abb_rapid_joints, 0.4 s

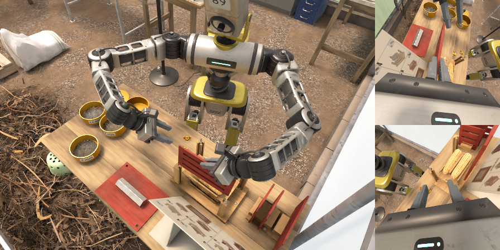R joints 95 52 -92 94 -42 77 -73, 417 -129 277, -28 67 -69, 93 35 -3, 48. L joints 85 21 -65 58 -61 92 -69, 522 30 317, -26 -69 -68, -94 35 0, 6. Torso joints 442. Base. Camera 916 61 1012, -60 -14 -79, -25 97 1
T_ROB_R: MoveAbsJ [94.7,52.4,-91.7,94.1,-42.3,77.4,-72.6], vmax, fine, tool0;
T_ROB_R: g_MoveTo 48.2;
T_ROB_L: MoveAbsJ [85.3,21.0,-65.4,58.2,-60.5,91.7,-68.6], vmax, fine, tool0;
T_ROB_L: g_MoveTo 5.9;
Set_torso [441.6];
Set_base [0.0,0.0,0.0];

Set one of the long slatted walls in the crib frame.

T_ROB_R: MoveAbsJ [92.9,64.5,-90.2,102.4,-41.9,65.8,-65.7], vmax, fine, tool0;
T_ROB_L: MoveAbsJ [84.1,18.7,-66.0,56.2,-60.7,93.3,-72.9], vmax, fine, tool0;
T_ROB_L: g_MoveTo 0.3;
Set_base [0.0,0.1,0.0];
